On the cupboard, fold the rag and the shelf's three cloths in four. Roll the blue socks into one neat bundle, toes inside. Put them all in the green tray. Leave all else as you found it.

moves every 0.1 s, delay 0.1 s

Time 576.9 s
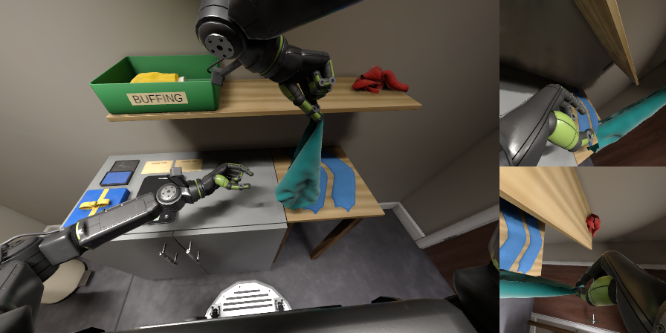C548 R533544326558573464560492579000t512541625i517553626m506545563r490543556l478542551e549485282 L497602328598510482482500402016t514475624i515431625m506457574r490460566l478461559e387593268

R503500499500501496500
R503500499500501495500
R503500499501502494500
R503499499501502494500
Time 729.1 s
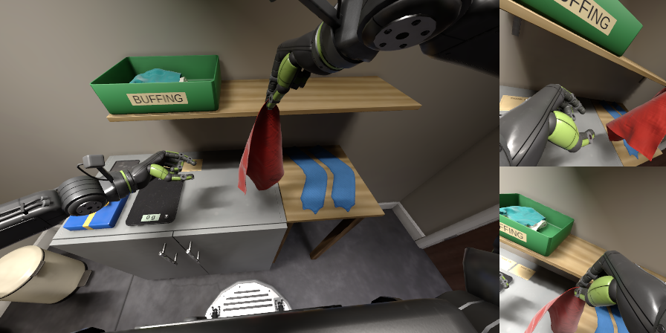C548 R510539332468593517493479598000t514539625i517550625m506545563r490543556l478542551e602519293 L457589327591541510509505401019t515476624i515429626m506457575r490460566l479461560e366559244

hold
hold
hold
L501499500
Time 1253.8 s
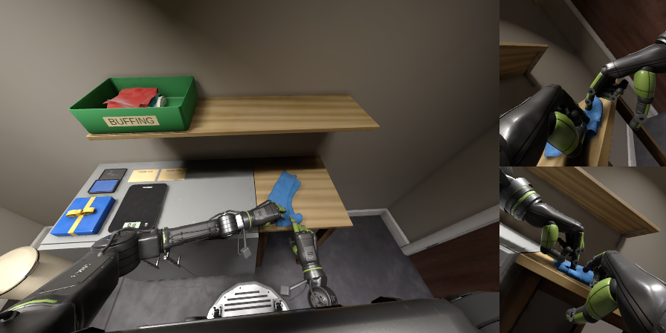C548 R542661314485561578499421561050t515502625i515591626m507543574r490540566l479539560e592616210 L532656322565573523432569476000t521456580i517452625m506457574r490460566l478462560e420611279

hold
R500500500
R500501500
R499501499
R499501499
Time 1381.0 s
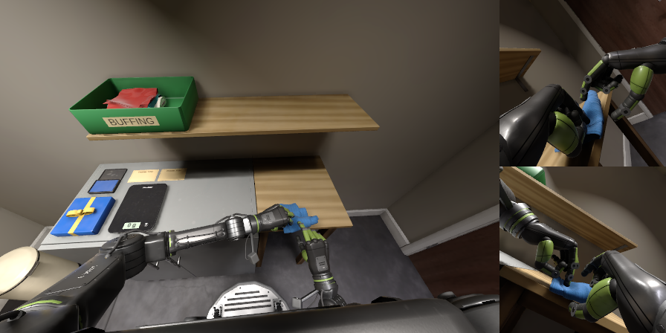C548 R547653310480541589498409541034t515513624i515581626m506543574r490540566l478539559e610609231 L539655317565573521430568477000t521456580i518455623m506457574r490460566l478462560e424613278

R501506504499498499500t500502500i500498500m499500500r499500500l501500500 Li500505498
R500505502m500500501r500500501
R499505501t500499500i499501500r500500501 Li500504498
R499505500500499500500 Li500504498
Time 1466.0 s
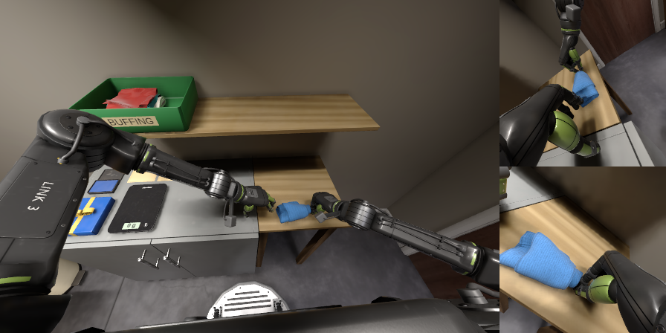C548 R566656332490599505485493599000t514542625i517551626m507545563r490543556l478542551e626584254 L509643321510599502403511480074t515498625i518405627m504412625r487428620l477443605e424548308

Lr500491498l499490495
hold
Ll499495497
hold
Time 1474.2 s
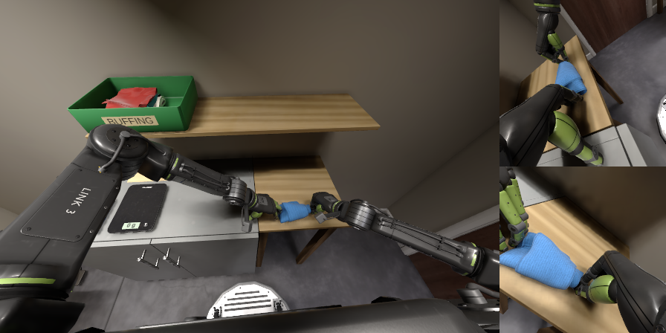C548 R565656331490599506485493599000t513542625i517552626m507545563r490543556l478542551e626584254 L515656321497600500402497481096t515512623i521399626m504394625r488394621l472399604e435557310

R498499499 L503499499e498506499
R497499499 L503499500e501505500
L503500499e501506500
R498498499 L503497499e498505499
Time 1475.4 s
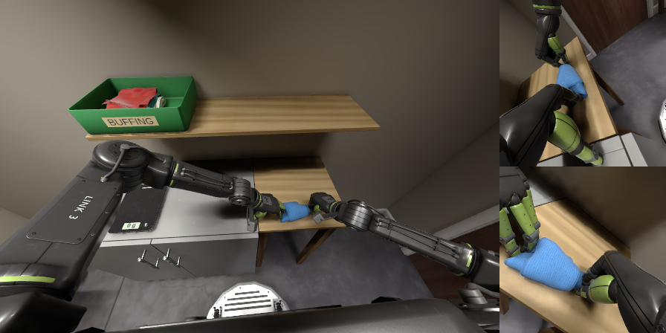C548 R564656331490599506485493599000t513542625i517552626m507545563r490543556l478542551e625586255 L518656321497600500402497481096t515512623i521399626m504394625r488394621l472399604e433566309

Lm501499500
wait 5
Lm500499500
hold
Lm499499500
hold
L499499497e499504499
L499499496e497507498
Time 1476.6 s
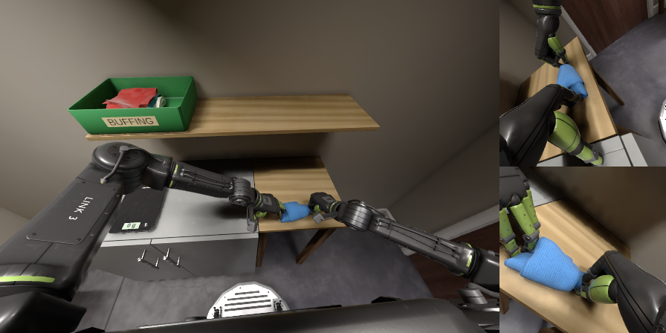C548 R564656331490599506485493599000t513542625i517552626m507545563r490543556l478542551e625586255 L518656321497600500402497481096t515512623i521399626m504393625r488394621l472398604e432566309

L499500495e497508498
L499500495500501500500m500501500e497508498
L499499495
hold
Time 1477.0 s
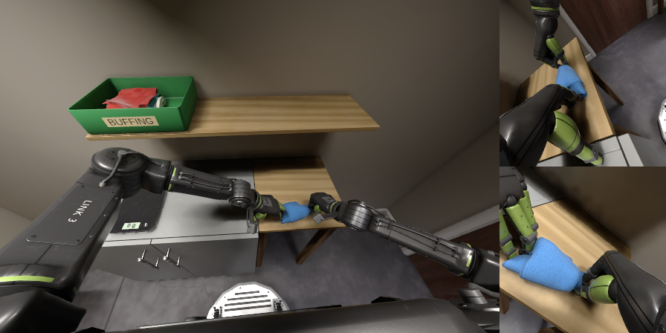C548 R564656331490599506485493599000t513542625i517551626m507545563r490543556l478542551e626586254 L518656320497600500402497481096t515512623i521399626m503393625r488394621l472398604e431569308

R498499499 Lm501500500
L500500499
L501500499
L502499499
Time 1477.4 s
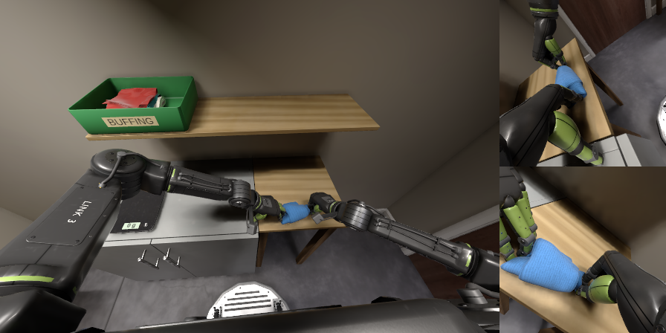C548 R563656331490599506485493599000t513542625i517551626m507545563r490543556l478542551e625586255 L518656319497600500402497481096t515512623i521399626m504394625r488394621l472398604e430570307

R498499499 L502499499
R497499499 L502499498
L502499499m500499500
R498498499 L503499499
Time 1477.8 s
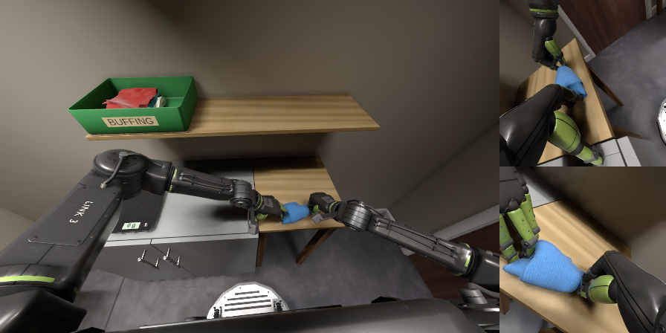C548 R563656331490599506485493599000t513542625i517551626m507545563r490543556l478542551e625586255 L519656319497600500402497481096t515512623i521399626m504394625r488394621l472398604e431570308

R498498499 L503499499
R497499499 L503499499
L502499499
R498499499 L502499499
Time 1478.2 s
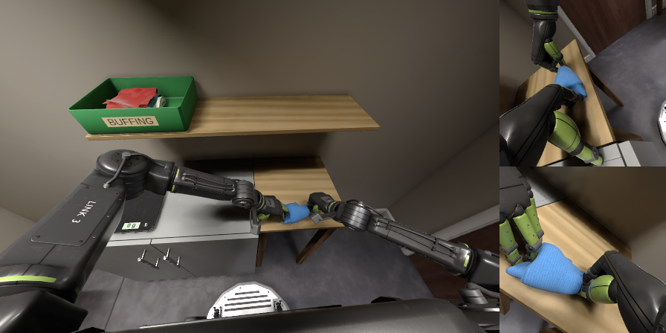C548 R562656331490599506485493599000t513542625i517551626m507545563r490543556l478542551e625587255 L521656319497600500402497482096t515512623i521399626m504394625r488394621l472398604e433570308

L502499500
R498498499
L500499499m499499500
L500499498
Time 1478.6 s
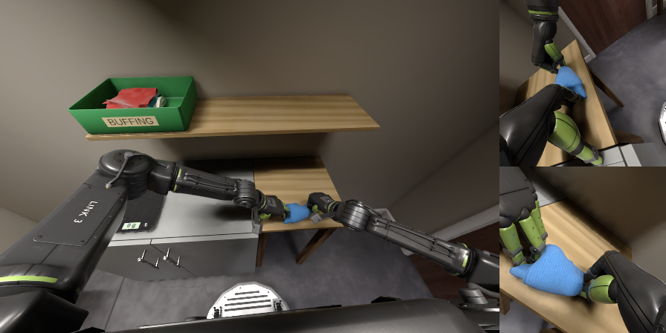C548 R562656331490599506485493599000t513542625i517551626m507545563r490543556l478542551e625587255 L522656320497600500402497481096t515512623i521399626m504394625r488394621l472398604e433571308

hold
Lm500499500
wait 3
R500499499 L499499499m501499500
R501499499 L498498499
R502499499 L497497499
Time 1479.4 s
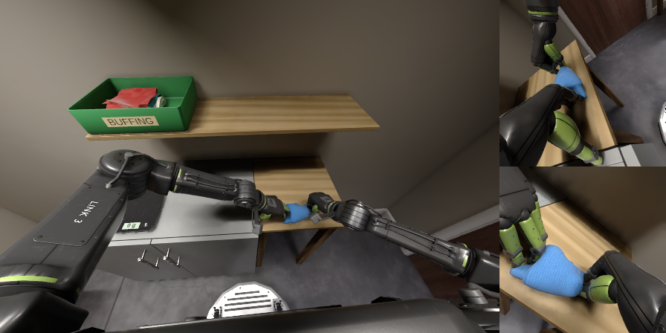C548 R562656331490599506485493599000t513542625i517551626m507545563r490543556l478542551e625587255 L522656319497600500402497482096t515512623i521399626m504394626r488394621l472398604e433571308

R503499499 L496497499499499501500m500499499
R504498500 L496497500
R505498500 L495497500500500500500
R505498500 L494498499m500501500
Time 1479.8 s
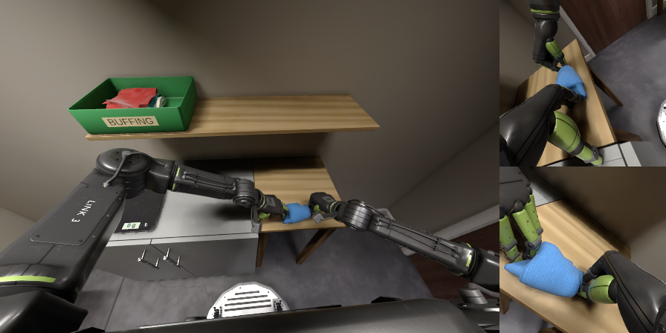C548 R563656331490599506485493599000t513542625i517551626m507545563r490543556l478542551e625586255 L521656319496600499402496481096t515512623i521399626m504393625r488394621l472398604e433570308

R505499500499501500500 L493498499
R505499500 L493498499500500499500
R505498500 L493499498
R503498499 L493499498
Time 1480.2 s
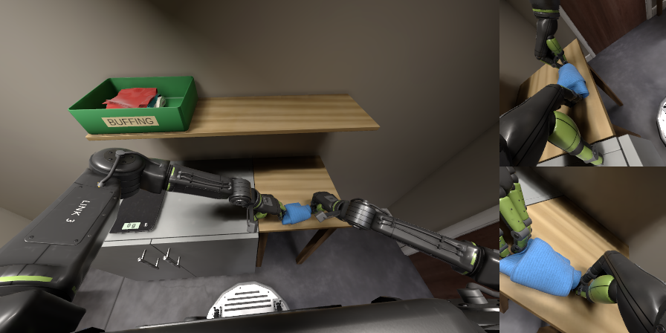C548 R566656332490599505485494599000t513542625i517551626m507545563r490543556l478542551e626584254 L518655320497600499402497481096t515512623i521399626m504394625r488394621l472398604e430569308

R502498499 L493498499500500499500
R502497499t503510496i502490496m500500502r500499502l500499501 L492497499
R502496499t502502499i500498499m500499506r500498507l500499503 L492498498501500499500
R501495499501499500500t502493499i499507500m500497509r500498506l501497506 L492498499501500499500
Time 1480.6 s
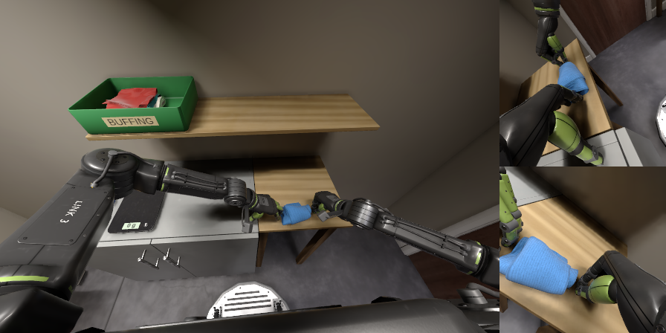C548 R568655332490599505485494599000t514542625i517552626m507545563r490542556l478541551e627583254 L515655319498600499402498481096t515512623i521399626m504394625r488394621l472398604e427569307

R500494499t501494499i499505500m500499508l501498507 L492497499500500498500
R500493499t501492500i499507500m499500505r500500502 L492496499500500497500
R501492499501500499500t500495500i499505500r500500502 L492494498501499496500
R501492498t500495500i499506500r500500502 L490491498502498494500
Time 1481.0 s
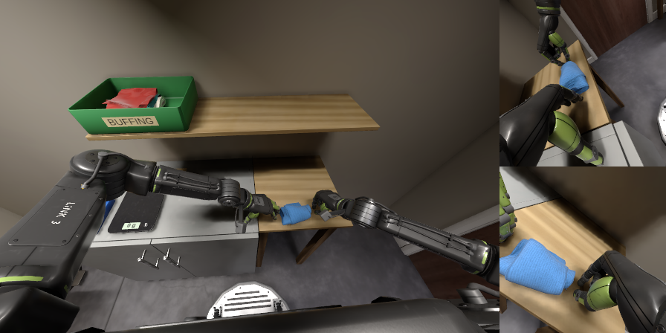C548 R568653332490599506485493599000t515536624i516557626m506543573r490541563l479539559e628581254 L512654319501600500402501481096t515512623i521399626m504394625r488394621l472398604e422569306

R500492498t500496500i499505500r500500502 L489489498502498491500
R500491499501499500500t500496500i500505500r500500502 L489487498502498489500
R501491499t500495500i500505500 L489486498502498489500
R501492499501500499500 L490487498503498489500
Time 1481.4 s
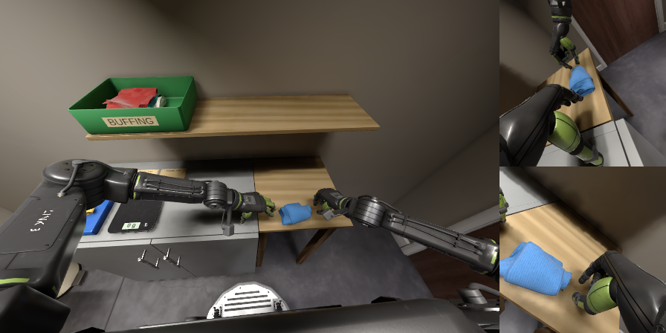C548 R569650332491599507484491598009t515529624i516564625m506543574r490540565l479539559e629578254 L508648319515599504404516478096t515512623i521399626m504394625r488394621l472398604e412571301

R500492499t500495500i499505500 L491487498503498489500
R500493498t500497500 L492488498502498490500
R500494499501500500500t500496500i499505500 L493489499502498491500
R500496499i500503500 L495492498501498493500
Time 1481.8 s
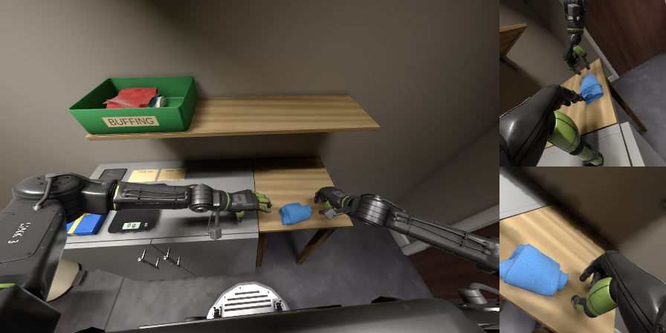C548 R570647332492599508484491598017t515524624i515569625m506543574r490540566l479539559e630576254 L505643319530595508408532475096t515512623i521399626m504394625r488394621l472398604e402574294

R499497499 L496495498501499496500
hold
L499499500500500499500
hold
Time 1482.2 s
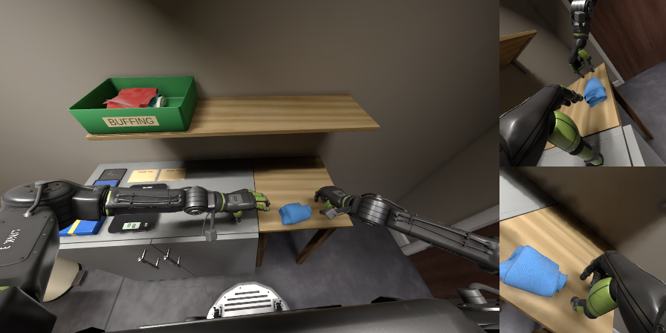C548 R570646332492599509484490598020t515522624i515572625m506543574r490540566l479539559e630575254 L504641319535593510411537475096t515512623i521399626m504394625r488394621l472398604e398576291

L499499499
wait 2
R499498498
L499499498
hold
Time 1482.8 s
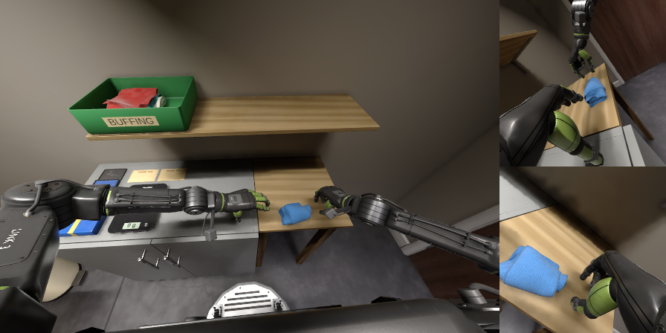C548 R570646332491599509484490598020t515522624i515572625m506543574r490540566l479539559e630575253 L504641319536593510411537475096t515512623i521399626m504394625r488394621l472398604e398575291

hold
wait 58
R497498498500499500500t501497500i500503500
R494496497t501494500i500505500
R491494496501499500500t500494500i500506500
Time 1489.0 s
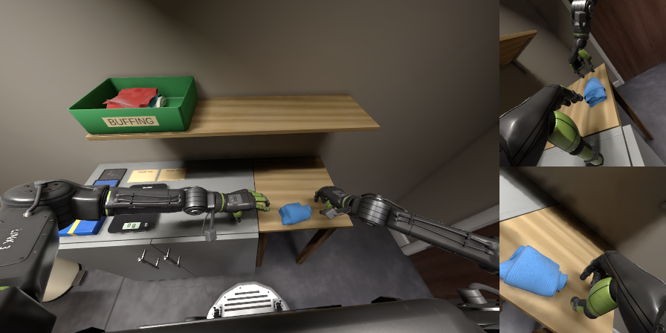C548 R569646332491599509483490598021t515522624i515572625m506543574r490540566l479539559e630575253 L504641319536593510411537474096t515512623i521399626m504394625r488394621l472398604e398575291

R489493496502499499500t500495500
R487493495t500495500i500505500
R485493495501499499500t500495500i500505500
R485494495t500495500i500505500
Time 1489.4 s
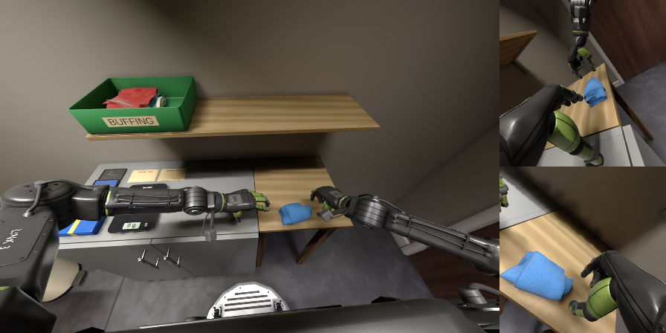C548 R565644330492599510482489598031t515515624i515579625m506543574r490540566l479539559e629577254 L504641319536593510411537475096t515512623i521399626m504394625r488394621l472398604e398575291

R486496496t500495500i500504500
R487498497t500496500i500504500
R487500497501500499500t500495500i500505500
R486501497i500503500
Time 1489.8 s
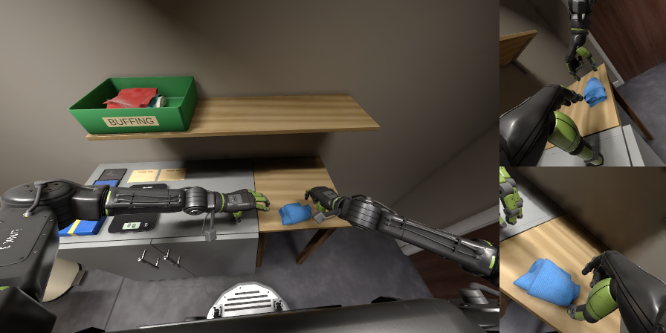C548 R559642329492599510481488598040t515509624i515585625m506543574r490540566l479539559e628581255 L504641319536593510411537474096t515512623i521399626m504394625r488394621l472398604e398575291

R486502497t500496500i500504500
R486503497
R486504497500500499500t500496500i500504500
R488504498
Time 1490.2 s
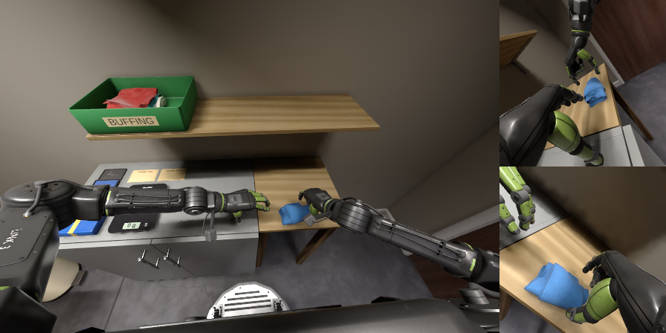C548 R553644328493599511481488597047t515504625i515590625m506543574r490540566l479539559e624588256 L504641319536593510411537474096t515512623i521399626m504394625r488394621l472398604e398575291

R490504498t500496500i500503500
R492505498
R495505499
R498506499
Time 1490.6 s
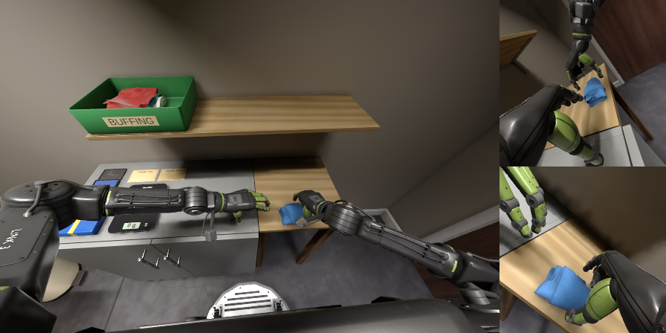C548 R549646327494599511481488597053t515500625i515594626m506543574r490540566l479539559e621594257 L504641319536593510411537475096t515512623i521399626m504394625r488394621l472398604e398575291

R499507499
R499508499
R499509498e498502500
R499509498e498502500
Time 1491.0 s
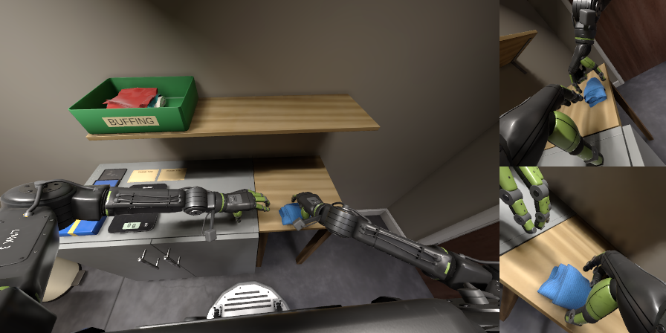C548 R548650328494599511481488597054t515499625i515594626m506543574r490540566l479539559e620595256 L504641319536593510411537475096t515512623i521399626m504394625r488394621l472398604e398575291

R500508500e498503500
R500506499
R500504499
hold
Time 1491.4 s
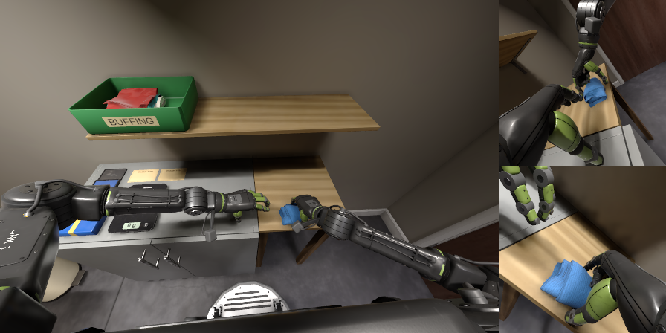C548 R548654327494599511481488597054t515499625i515594626m506543574r490540566l479539559e620596256 L504641319536593510411537475096t515512623i521399626m504394625r488394621l472398604e398575291

hold
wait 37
Rt500501500i500499500
R499499499501500500500t500506501i500495501m501500499r500500499l500500499
Rt500504500i500496500m501500500r500500501l500500501
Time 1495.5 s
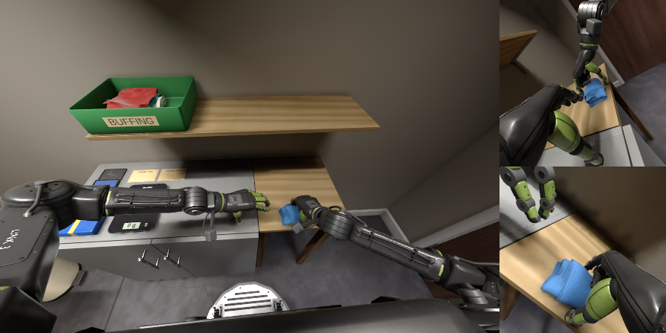C548 R548654327494599511481488597054t515499625i515594626m506543574r490540566l479539559e619597256 L504641319536593510411537474096t515512623i521399626m504394625r488394621l472398604e398575291

R499498499502500500500t500502500i500498500r500499500l501500500
R499498499503500500500t500505500i500495500m500500498r500500498l501501499
Rt500503500i500497500m500500501r500500501l500501500
R500499499502500500500r500500501l500500501
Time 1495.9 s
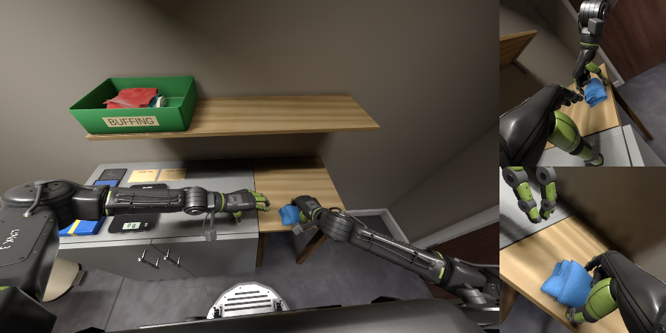C548 R548654328494599514481485597046t515504625i515589626m507543573r490540565l479539559e619597255 L504641319536593510411537474096t515512623i521399626m504394625r488394621l472398604e398575291

R500499500503500501500t500502499i500498499
R500499500504500501500i500497500
Rt500503500i500496500
R499499499503500500500t500505500i500496500
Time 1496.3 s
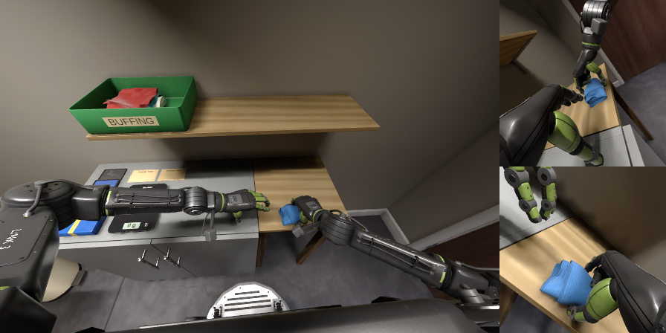C548 R548654328493598518481481596041t515508624i515585625m507543575r490540566l479539560e619597253 L504641319536593510411537474096t515512623i521399626m504394625r488394621l472398604e398575291

R499499500504500501500t500503500m500500499
R499499499503500501500t500508500i500493500m500500498r500500498l500500498
R499499499503500500500t500512499i500489499m500500497r500500497
R499498499504500501500t501512499i501489499m500500497r500500497l501500497
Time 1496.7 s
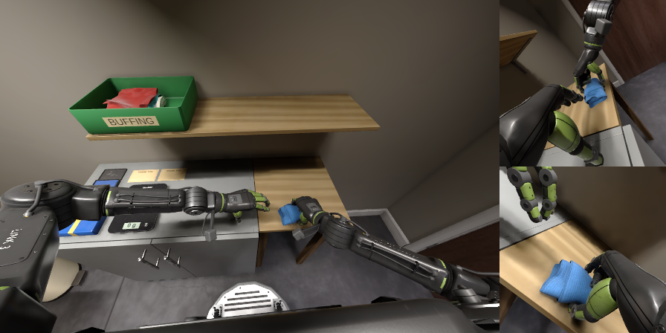C548 R548654328492597522481477595033t515513624i515579625m507543574r490540566l479539559e619598252 L504641319536593510411537474096t515512623i521399626m504394625r488394621l472398604e398575291

R500499499504500501500t501512498i501490498m500500497r500500497
R500499499504500501500t500509499i501492499m500500497r500500497l501501497
R499499499505501501500t500507499i500494499m500500497r500500497
R499499499505500500500t500503500i500497500m500500497r500500497l500500498
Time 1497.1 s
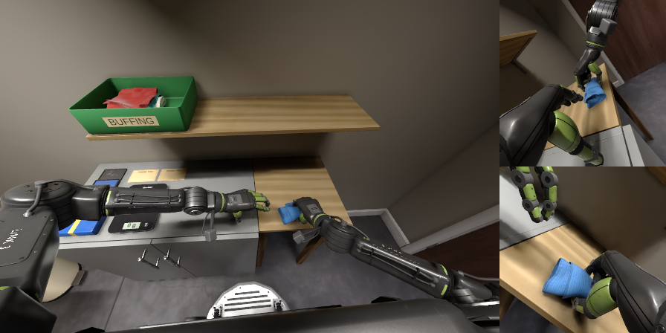C548 R548654329491596528482471594013t516527623i516566624m507543570r490540562l479539556e619599249 L504641319536593510411537474096t515512623i521399626m504394625r488394621l472398604e398575291

R499499499504500500500m500500497r500501497l500500498
R499499500503500501500t499500501i499500501l500501498
R499499500503500501500t500502500i500498500m500501499r500502499l500501499
R500499499t500504500i500496500
